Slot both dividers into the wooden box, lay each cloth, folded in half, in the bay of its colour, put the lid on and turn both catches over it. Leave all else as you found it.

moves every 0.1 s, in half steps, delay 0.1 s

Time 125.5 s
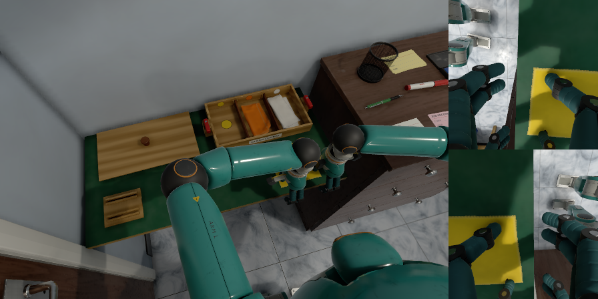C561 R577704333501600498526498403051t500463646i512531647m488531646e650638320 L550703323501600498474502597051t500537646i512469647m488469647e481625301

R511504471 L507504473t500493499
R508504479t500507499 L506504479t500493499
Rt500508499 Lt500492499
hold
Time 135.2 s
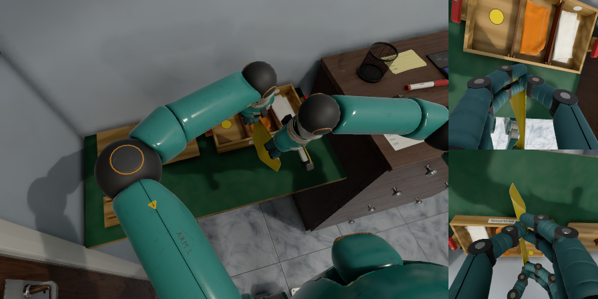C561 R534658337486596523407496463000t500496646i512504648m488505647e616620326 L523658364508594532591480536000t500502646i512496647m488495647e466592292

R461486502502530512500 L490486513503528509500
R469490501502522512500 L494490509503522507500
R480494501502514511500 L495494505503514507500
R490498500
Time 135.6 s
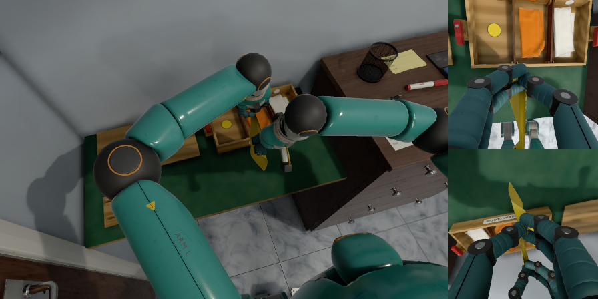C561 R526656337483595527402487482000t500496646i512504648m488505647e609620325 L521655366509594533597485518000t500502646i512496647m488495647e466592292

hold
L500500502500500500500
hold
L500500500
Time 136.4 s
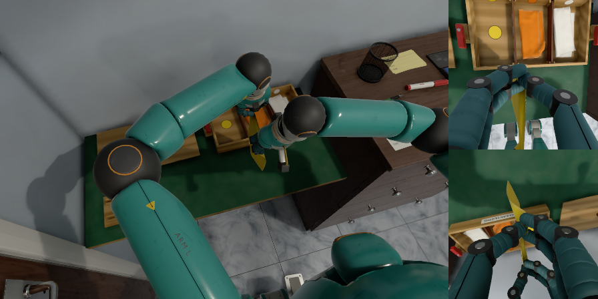C561 R525655338482594528402486483000t500496646i512504648m488505647e608620325 L520654367508594533598486516000t500502646i512496647m488495647e466591292

B544510517
B552512519
R497504506 B554512520
B551511519
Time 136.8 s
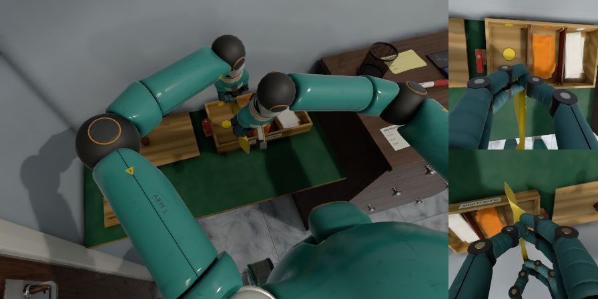C561 R512656354481594527403486479000t500496646i512504648m488505647e597620342 L505655383506594533597486522000t500502646i512496647m488495647e457591303

B542509516
B528507511
B512503505
hold
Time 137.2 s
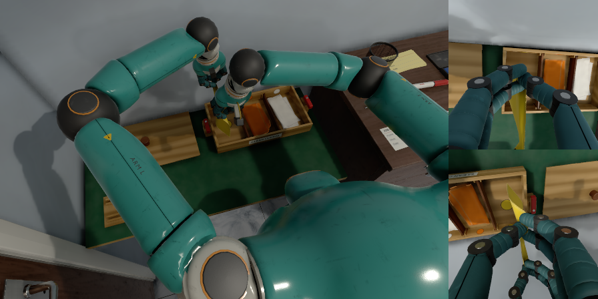C561 R500656368480594526404486475000t500496646i512504648m488505647e584620362 L492656396505594533596486526000t500502646i512496647m488496647e446591316

hold
hold
hold
hold
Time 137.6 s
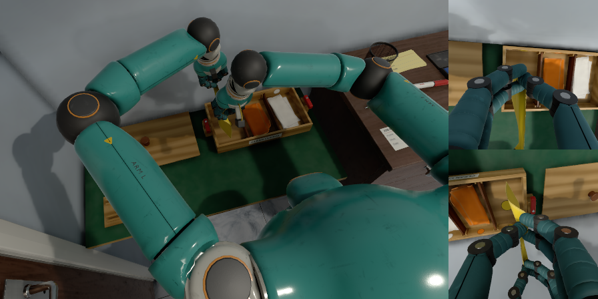C561 R501656366479594527404486475000t500496646i512504648m488505647e584620361 L493655394505594534596486525000t500502646i512496647m488496647e446591315

hold
hold
hold
hold
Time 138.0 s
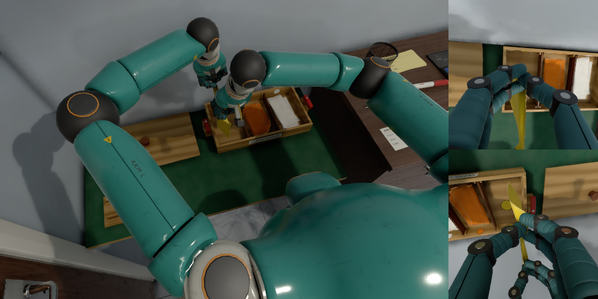C561 R501656366479594527404486475000t500496646i512504648m488505647e584620361 L493655395505594534596486526000t500502646i512496647m488496647e446591315

hold
L500500500
hold
R498504506 L498504506
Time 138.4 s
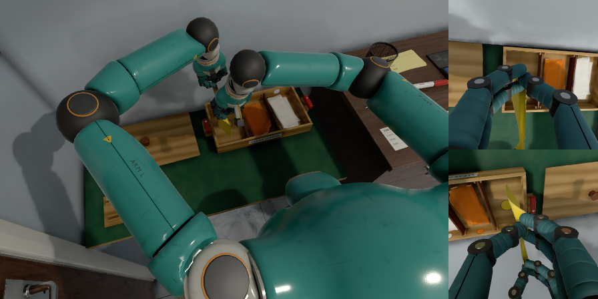C561 R501656366479594527404486475000t500496646i512504648m488505647e584620361 L493655395505594533596486526000t500502646i512496647m488496647e446591315

R494514521 L491516518
R490528530 L487532526
R490538530 L490544522
R492544523 L494548513
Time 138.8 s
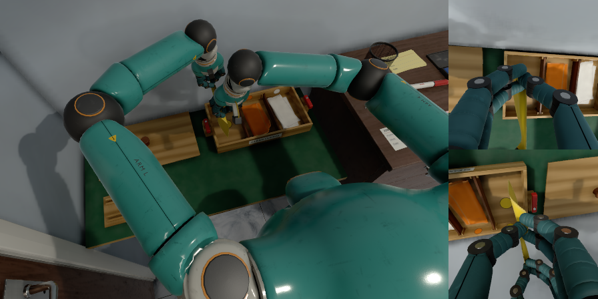C561 R499660371480594526404486475000t500496646i512504648m488505647e584621361 L491659399505594533596486526000t500502646i512496647m488496647e447594317

R495548511 L497550503
R501550502 L508548502
R515546504 L523540506
R529538508 L537530510
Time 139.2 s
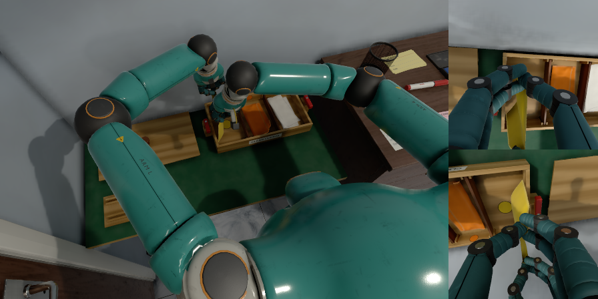C561 R500672373480594526404486475000t500497646i512504648m488505647e586628360 L493671400505594533596486526000t500502646i512496647m488496647e449601320

R540526513 L543524511
R544522512 L543526511
R543528511 L541530511
R539534510 L539536510
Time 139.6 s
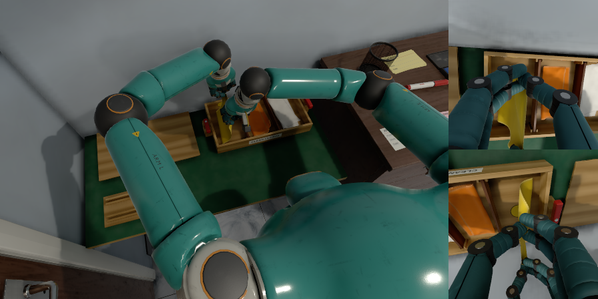C561 R508676375479594527404486475000t500497646i512504648m488505647e592631362 L501676402505594533596486526000t500502646i512496647m488496647e454603323

R539536510 L537536510
R536536512 L537536510
R537538510 L535536509
R533538509 L529536508
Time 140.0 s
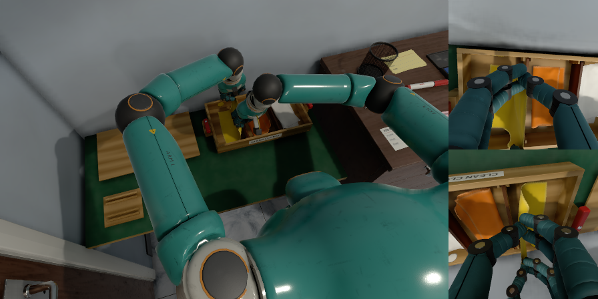C561 R516684378479594526404486475000t500497646i512504648m488505647e601636362 L509684404505594533596486526000t500502646i512496647m488496647e460608328

R521538506 L515536504
R503536503 L496532499
R479528494 L471524492
R458520487 L456518488
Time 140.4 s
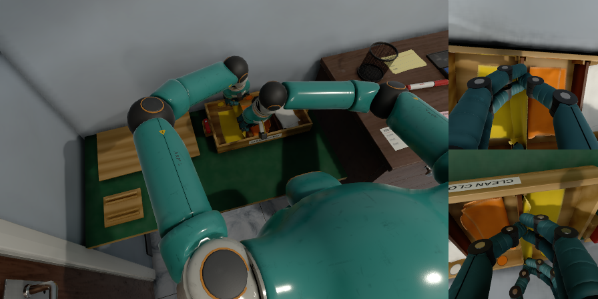C561 R519692379479594526404486475000t500497646i512504648m488505647e606640361 L511691405505594533596486526000t500502646i512496647m488496647e464613329

R450518487 L452518487
R454518488 L454520488
R461518490 L461518490
R471512492 L473512493e486498492
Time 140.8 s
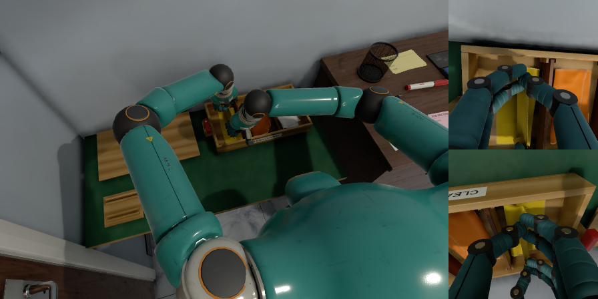C561 R509696376480594526404486475000t500497646i512504648m488505647e597642359 L501695402505594533596486526000t500502646i512496647m488496647e457614326

R486506496 L486508496
hold
hold
L500500500
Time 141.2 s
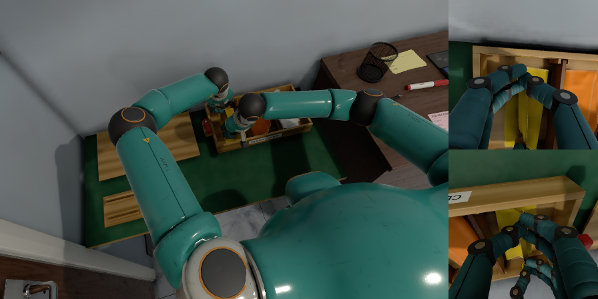C561 R506698375480594527404486475000t500497646i512504648m488505647e593643358 L498696401505594533596486526000t500502646i512496647m488496647e455614324

hold
Rt500512494i500490495m500492496 Lt500490495i500508496m500508497
Rt500503497i500498497m500499498 Lt500499497i500501497m500501498
Rt500492499i500507499m500507499 Lt500510499i500493499m500493499
Rt500487500i500511500m500510500 Lt500514500i500489500m500490500
Rt500487500i500512500m500510500 Lt500514501i500488501m500489501
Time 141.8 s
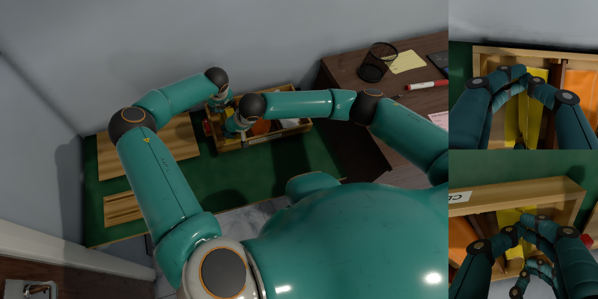C561 R506698375479594527404486475000t500495645i512505646m488507646e593643358 L498696401505594533596486526000t500504644i512495646m488495646e455614324

Ri500508500m500506501 Lt500508501i500493501
Rt500498500i500503500m500502500 Lt500502500m500497500
hold
R498494499 L500494500i500501500
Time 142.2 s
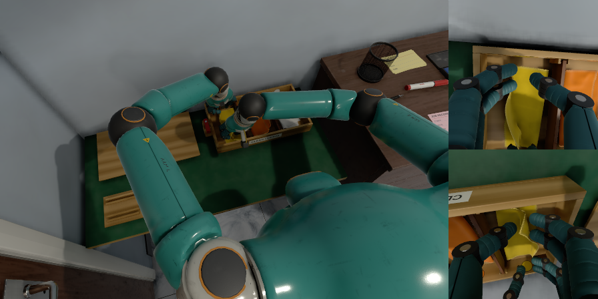C561 R506698375479594527404486475015t500483645i512516647m488515647e593643358 L498696401505594533596486526015t500517646i512485647m488485647e455614324

R498478499 L498478499
R495464497 L494464498
R491456496 L490456497
R489458495 L488456497
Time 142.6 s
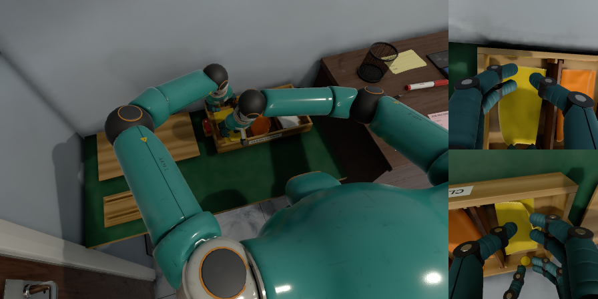C561 R505692375479594527404486475014t500484646i512516647m488515646e592639359 L497691401505594534596486526014t500516645i512485647m488485646e453610323

R488462497 L488462497
R490474497 L492474498
R496488501 L496488499
hold
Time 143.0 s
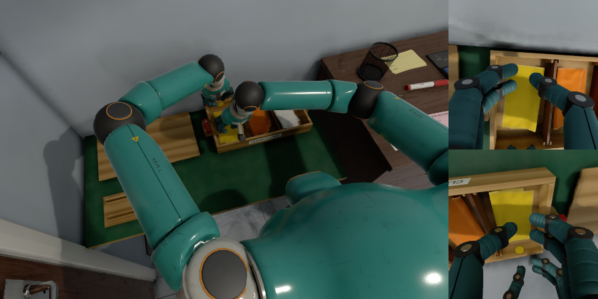C561 R503685374479594527404486475014t500484646i512516647m488515646e590636359 L495684401505594534596486526014t500516645i512485647m488485646e451607322

hold
R521494499t500496500i500503500m500503500e520492509 L486486496t500504500i500496500m500497500
R539488502500498500500t500488500i500511500m500512500 L468472489t500512500i500488500m500488500
R550486507499490498500t500485500i500515500m500515500 L444472479496500501500t500512500i500487500m500488500
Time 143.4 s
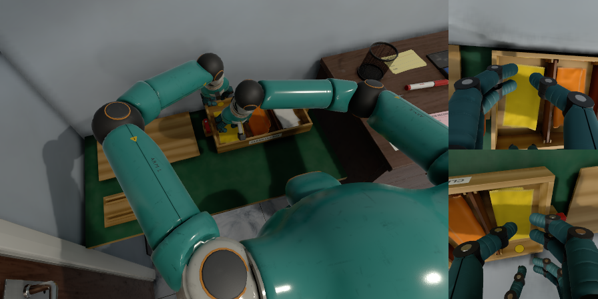C561 R506684375479594527404486475018t500482646i512517647m488517646e594635361 L493682400505594534596486526018t500518645i512484647m488483646e449605320

R552492514497480497500 L425482470489500501500
R548496521495472495500 L411496462485500502500
R543500526496468493500 L405506459485502502500
R542502528496466493500t500499500 L404510458485502502500
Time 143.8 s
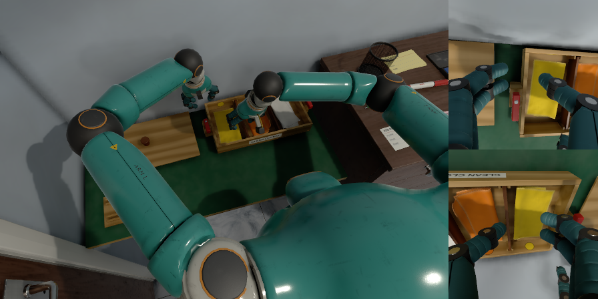C561 R517683378478595521409488460044t500469646i512530647m488530646e605634363 L477679393504596526596489526039t500529645i512472647m488473646e440604312

R542504530494464492500 L402510457485500502500
R542504530494464492500 L404510458483500502500
R542502530494464492500 L404510458482500504500e479496472
R542502530495464495500 L404510458484500504500e482496475
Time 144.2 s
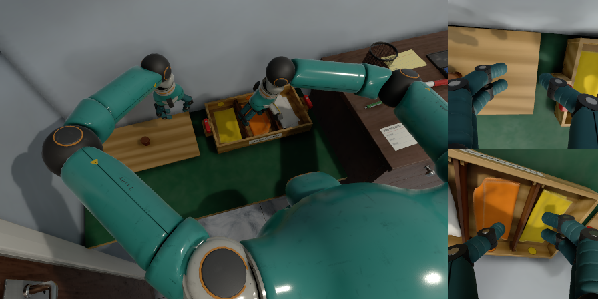C561 R526683384480597511422491438046t500468646i512531647m488531646e612631364 L455681384503599515596493527039t500529645i512472647m488472646e434604305

R541504532495464495500 L404508458485500502500
R540504529496464493500 L411510460485500502500
R540504529494464492500 L424510467487500503500
R542504530494464492500 L442506476491500502500
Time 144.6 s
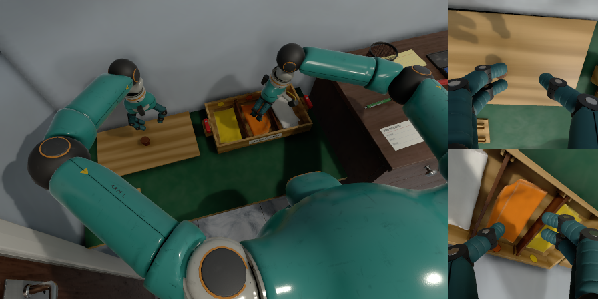C561 R535684390482598502441491420046t500468646i512531647m488531646e616629365 L436683375501600504596498527039t500529645i512472647m488472646e431605300

R542504530496464493500 L461504483493500502500
R542504530496464493500 L480500491
R542504530496464493500
R540504529496464493500 L500500500500500500500
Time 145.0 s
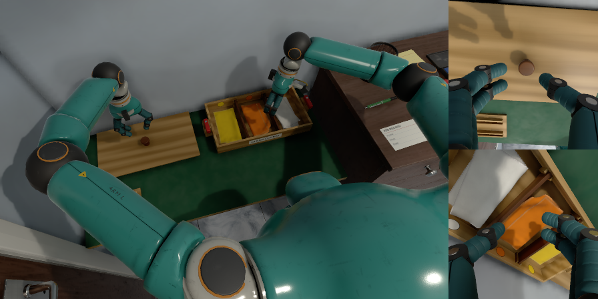C561 R543685395488599494461490409046t500468646i512531647m488531646e617628365 L428684372500600500596500527039t500529645i512472647m488472646e430605300

R540504529496464493500
R538506529496464493500
R535512526496466493500
R528530520497472495500
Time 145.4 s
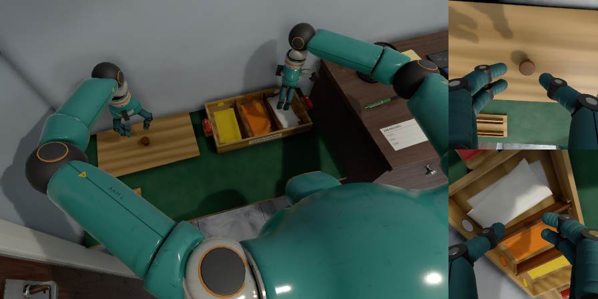C561 R552686402495599488486488402046t500468646i512531647m488531646e616626365 L428684372500600500596500527039t500529645i512472647m488472646e430605300

R521546516499482496500
R512552509499492498500
R503548503
R500538500
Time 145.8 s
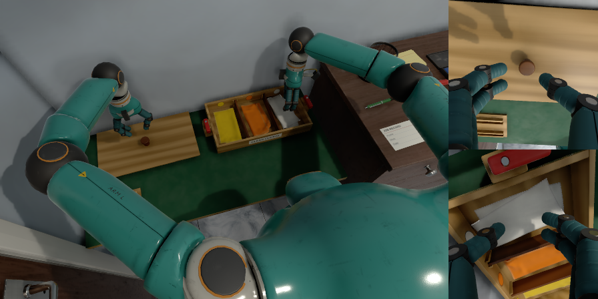C561 R557695405500599485500485401046t500468646i512531647m488531646e613630364 L429684372500600500596500527039t500529645i512472647m488472646e430605300

R498528499
R500522500
R500518500
R500512500
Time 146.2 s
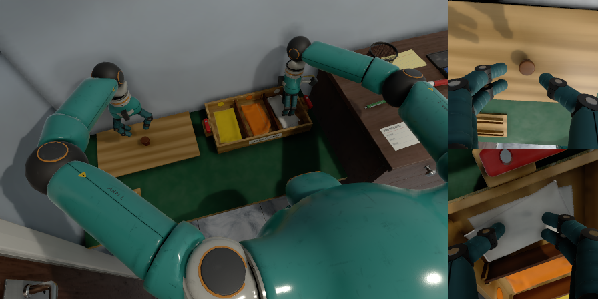C561 R557701405500599486500486401046t500468646i512531647m488531646e612633364 L428684372500600500596500527039t500529645i512472647m488472646e430605300

hold
hold
Rt500498500
hold
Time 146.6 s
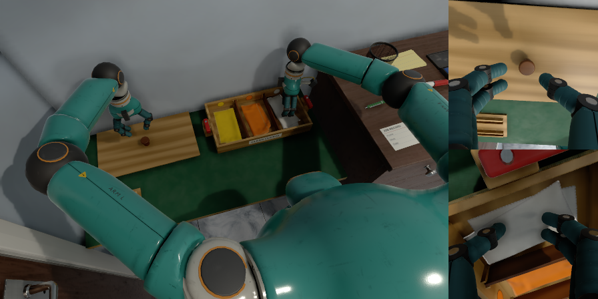C561 R557702405500599487500487401045t500469645i512531647m488531646e612633364 L429684372500600500596500527039t500529645i512472647m488472646e430605300

R506504491
R513502483t500498501
R518502480t500499501e531498500
R518502480
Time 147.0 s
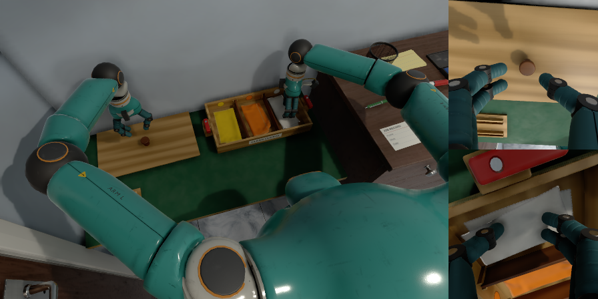C561 R558702403500599487500487401047t500466645i512531647m488531646e614633364 L428684372500600500596500527039t500529645i512472647m488472646e430605300

R517502484
R512498487t500501500
R506492491t500502500
R503484497
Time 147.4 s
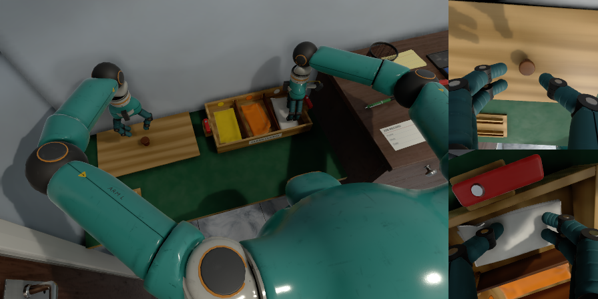C561 R561701400500599486500486401047t500466646i512531647m488531646e620633364 L428684372500600500596500527039t500529645i512472647m488472646e430605300

R500470500
R500458500
R500450500
R501448498
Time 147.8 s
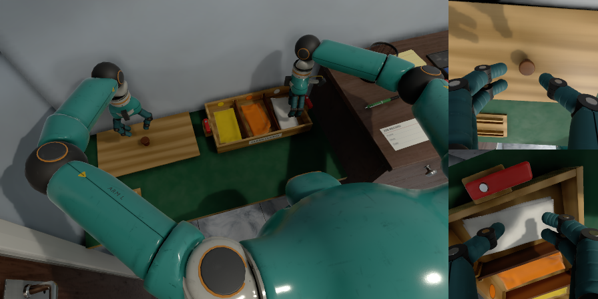C561 R561693400500599486500486401046t500468646i512531647m488531646e621629364 L428684372500600500596500527039t500529645i512472647m488472646e430605300

R500454500
R500466500
R500482500
hold
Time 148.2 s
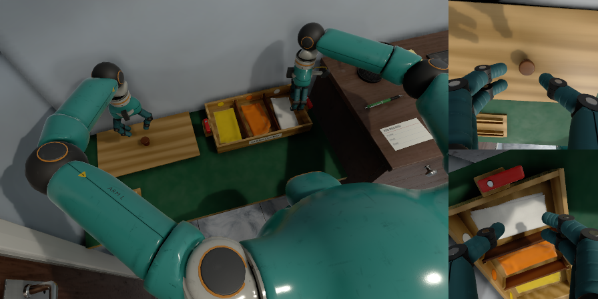C561 R561685400500599486500486401046t500468646i512531647m488531646e622625365 L428684372500600500596500527039t500529645i512472647m488472646e430605300

R500500500
hold
R501498496t500505500i500495500m500496500
R507486483m500495500 L500504500
R512474470500502500500t500505500i500495500 L502510499
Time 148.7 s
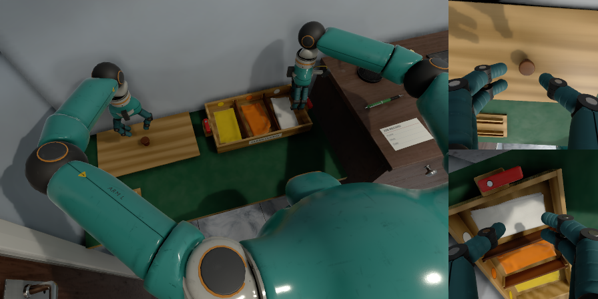C561 R561685399500599486500486401042t500470646i512529647m488529646e622625365 L428684372500600500596500527039t500529645i512472647m488472646e430605300

R518472463502512499500t500503499i500498499m500498500 L505514497
R520478462503524497500t500507498i500495499m500496499e543486495 L505518497500502500500
R522484462503534497500t500501500i500499500m500499500 L505520497
R524486463501538498500 L507522498
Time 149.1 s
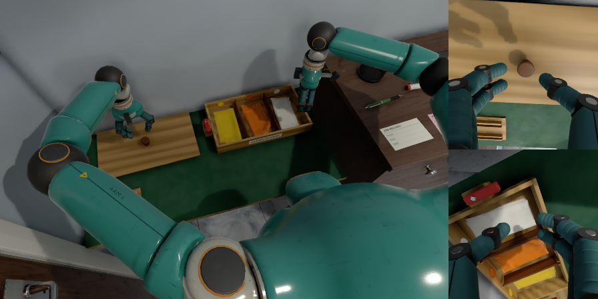C561 R565679391500599488487488402031t500476645i512524646m488525646e630623364 L429687372500600500597500526039t500529645i512472647m488472646e430606300

R525486461501538498500 L507520498
R525488461503538497500 L505518497
R524490463503540497500 L502516499
R526490463502540499500 L502516499500502500500
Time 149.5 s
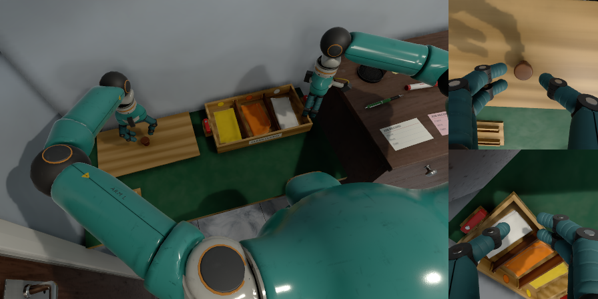C561 R570676383498600491460491409033t500474646i512524647m488525646e640622362 L431691371500600500597500526039t500529645i512472647m488472646e430608300

R526488463502538499500 L502514501
R525488461503538497500 L502512501
R525488461501540496500 L500512500
R525488461501540496500 L500512500
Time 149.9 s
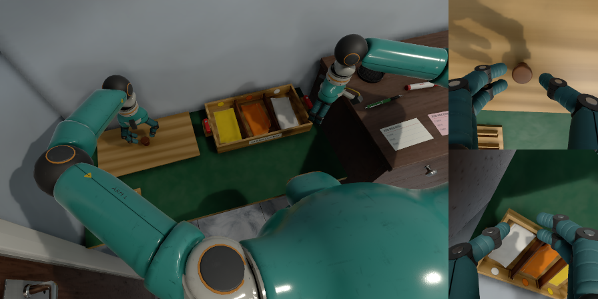C561 R575674375498600494435494424033t500474646i512525647m488525646e648620358 L431694371500600500597500525039t500529645i512472647m488472646e430610300

R524490463503538497500 L500512500
R526490463503538497500 L500512500
R526490463502538499500 L500514500
R524488463502538499500 L500512500
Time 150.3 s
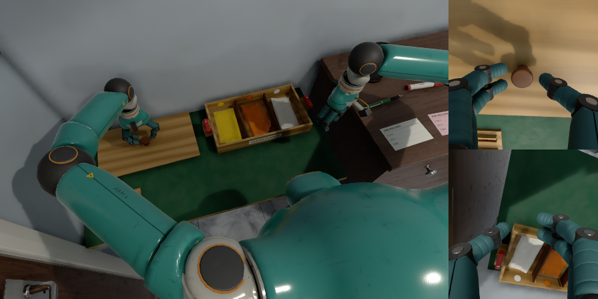C561 R581671367498600497416497446033t500474646i512525647m488525646e654618355 L431697371500600500597500525039t500529645i512472647m488472646e430611301

R522490464503536497500 L500512500
R521492468501532496500 L500512500
R516494477501524498500 L500510500
R510494484501516498500 L500508500
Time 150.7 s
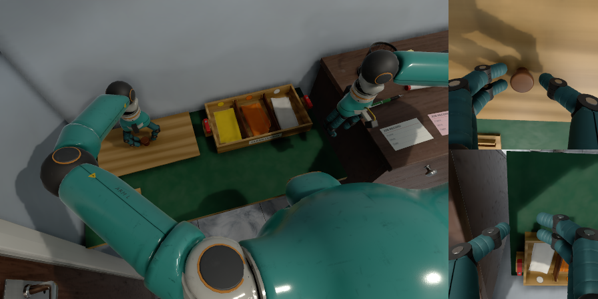C561 R586669360500600499405500469033t500474646i512525647m488525646e659616352 L431699371500600500597500525039t500529645i512472647m488472646e431613301

R504496491500508500500
hold
hold
hold
Lt500492500i500509500m500508500
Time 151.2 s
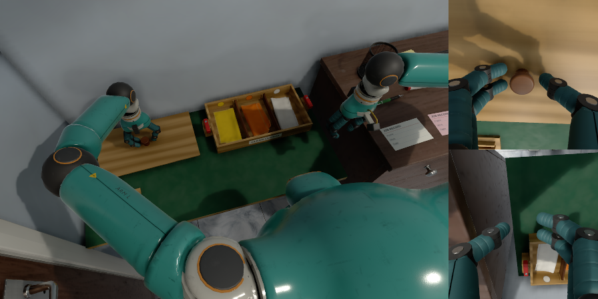C561 R587669358500600500403500474033t500474646i512525647m488525646e661615351 L431700371500600500597500525039t500529645i512472647m488472646e431613301

Lt500488500i500513500m500512500
Lt500488500i500513500m500511500
Lt500496499i500503499m500503499
Lt500489495i500507496m500508497
